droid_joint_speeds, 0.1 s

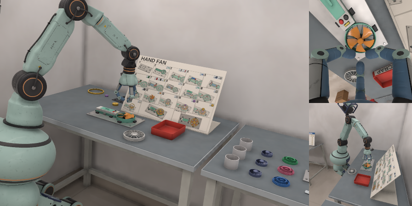R joints 27 16 104 7 50 35, 402 -209 110, 0 0 -100, 41 -91 0, 22, tips 0 -19 132, 16 10 133, -17 9 132. Torso joints 168. Base. Camera -1003 -1111 646, 84 44 -30, 49 -87 9

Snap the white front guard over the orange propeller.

[-0.02, 0.04, -0.05, -0.02, 0.02, 0.04, 0.84, 0.000, 0.000, 0.000, 0.000, 0.000, 0.000, 0.000, 0.000, 0.000, 0.000, 0.025, 0.003, 0.00]
